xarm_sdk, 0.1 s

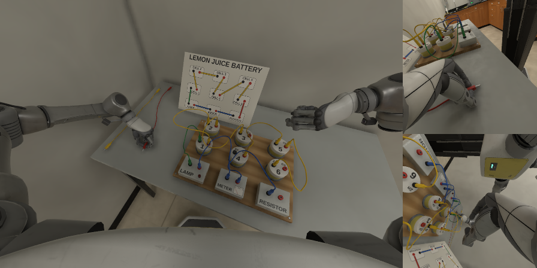R 459 -271 271, 56 61 -56, -73 68 0, 12, tips 16 31 122, 18 71 124, 6 47 80, -11 44 71. L 489 292 2, -30 6 -95, 19 98 0, 0, tips 18 -39 121, 19 -63 122, 7 -47 74, -11 -44 66. Base. Camera 127 2 617, 59 2 -81, 4 -100 0
right.set_servo_cartesian([458.7, -271.3, 270.6, 179.6, 56.1, -133.1])
right.set_gripper_position(102)
right.move_thumb(16.4, 30.7, 122.0)
right.move_index(17.7, 71.4, 123.6)
right.move_middle(6.5, 47.2, 80.0)
right.move_ring(-10.9, 43.8, 71.2)
left.set_servo_cartesian([488.7, 292.5, 1.8, 179.9, -18.0, 168.9])
left.set_gripper_position(0)
left.move_thumb(17.9, -39.1, 121.3)
left.move_index(18.8, -63.3, 122.4)
left.move_middle(7.2, -47.4, 74.3)
left.move_ring(-10.7, -44.1, 65.9)
base.move(0.0, 0.0, 0.0)

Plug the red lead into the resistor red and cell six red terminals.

right.set_servo_cartesian([459.0, -271.1, 270.5, 179.5, 56.1, -133.2])
right.set_gripper_position(104)
right.move_thumb(16.8, 31.1, 122.4)
right.move_index(17.4, 71.2, 123.6)
right.move_middle(6.5, 46.8, 80.0)
right.move_ring(-11.0, 43.7, 70.5)
left.set_servo_cartesian([488.7, 293.1, 1.6, 179.8, -18.1, 169.0])
left.move_thumb(17.7, -43.0, 120.5)
left.move_index(18.8, -59.9, 121.7)
left.move_middle(7.1, -47.3, 74.1)
left.move_ring(-10.7, -44.1, 65.8)
base.move(0.1, 0.1, 0.0)
